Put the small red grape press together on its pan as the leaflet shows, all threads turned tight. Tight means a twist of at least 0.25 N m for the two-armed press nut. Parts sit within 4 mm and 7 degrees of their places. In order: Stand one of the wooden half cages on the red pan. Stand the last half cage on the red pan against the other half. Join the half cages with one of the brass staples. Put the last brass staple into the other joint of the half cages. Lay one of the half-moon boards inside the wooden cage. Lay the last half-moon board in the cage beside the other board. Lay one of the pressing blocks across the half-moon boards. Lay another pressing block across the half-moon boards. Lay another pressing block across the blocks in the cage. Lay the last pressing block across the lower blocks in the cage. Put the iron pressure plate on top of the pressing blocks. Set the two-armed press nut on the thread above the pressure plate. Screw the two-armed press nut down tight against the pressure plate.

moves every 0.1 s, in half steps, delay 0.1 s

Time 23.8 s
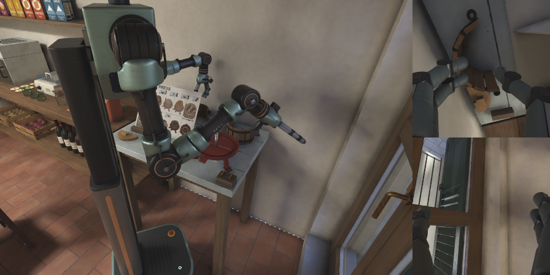C532 R575604427575562522466508594126t500425646i512574647m488574647e469608387 L498642599494600496416492446033t500525646i512475647m488475647e438587556

L533556507500552500500
L514542503502528499500
L500522500502510499500
L496510498
hold
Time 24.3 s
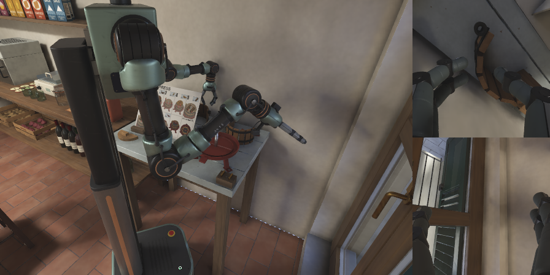C532 R576604427575562522466508594126t500425646i512574647m488574647e468608387 L504653600492600498403491476033t500525646i512475647m488475647e446586553

hold
hold
L500506500t500495500i500505500m500505500
L498516501502500499500
L497526499t500495500i500505500m500505500
